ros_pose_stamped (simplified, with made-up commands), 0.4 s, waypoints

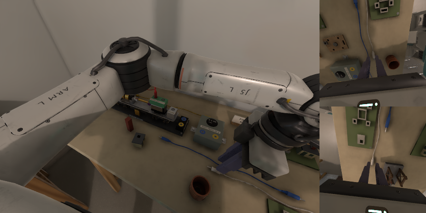R 318 -413 46, -2 -21 -98, 99 -12 1, 20. L 360 -86 49, 3 20 -98, -99 12 -1, 20. Base. Camera 149 29 410, 70 26 -66, 35 -94 0
right_pose: {position: {x: 0.3184, y: -0.4132, z: 0.0464}, orientation: {x: 0.744, y: 0.660, z: -0.076, w: 0.071}}
right_gripper: {position: 0.0197}
left_pose: {position: {x: 0.3602, y: -0.0860, z: 0.0492}, orientation: {x: -0.660, y: 0.745, z: 0.066, w: 0.078}}
left_gripper: {position: 0.0197}
base: {forward: 0.0000, left: 0.0000, turn_left: 0.000}

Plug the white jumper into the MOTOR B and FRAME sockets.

right_pose: {position: {x: 0.3166, y: -0.4139, z: 0.0150}, orientation: {x: 0.736, y: 0.668, z: -0.079, w: 0.070}}
left_pose: {position: {x: 0.3575, y: -0.0850, z: 0.0178}, orientation: {x: -0.665, y: 0.740, z: 0.067, w: 0.078}}
